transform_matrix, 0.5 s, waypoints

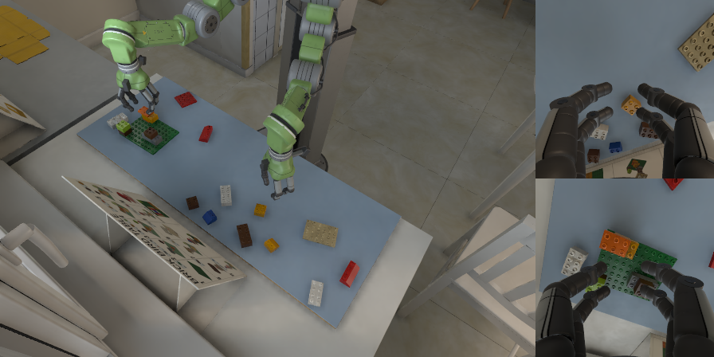R 577 -44 112, 0 0 -100, -72 69 0, 42, tips 19 -30 147, 18 29 147, -18 29 147, -18 -29 147. L 376 451 101, 0 0 -100, 17 99 0, 32, tips 18 24 146, 18 -24 147, -18 -24 146, -18 24 146. Base. Camera 747 880 919, -36 -46 -81, -83 56 6
right matrix: -0.693 -0.721 0.000 0.577 -0.721 0.693 -0.002 -0.044 0.002 -0.001 -1.000 0.112; gripper: 0.042; thumb: 0.019 -0.030 0.147; index: 0.018 0.029 0.147; middle: -0.018 0.029 0.147; ring: -0.018 -0.029 0.147
left matrix: -0.986 0.168 -0.004 0.376 0.168 0.986 0.000 0.451 0.004 -0.001 -1.000 0.101; gripper: 0.032; thumb: 0.018 0.024 0.146; index: 0.018 -0.024 0.147; middle: -0.018 -0.024 0.146; ring: -0.018 0.024 0.146
base: 0.000 0.000 0.000

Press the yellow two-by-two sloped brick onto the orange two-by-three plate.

right matrix: 0.170 -0.985 -0.003 0.580 -0.985 -0.170 0.000 -0.004 -0.001 0.003 -1.000 0.126; gripper: 0.044; index: 0.018 0.030 0.147; middle: -0.018 0.030 0.146; ring: -0.018 -0.030 0.147
left matrix: -0.986 0.169 -0.001 0.376 0.169 0.986 -0.002 0.452 0.001 -0.002 -1.000 0.101
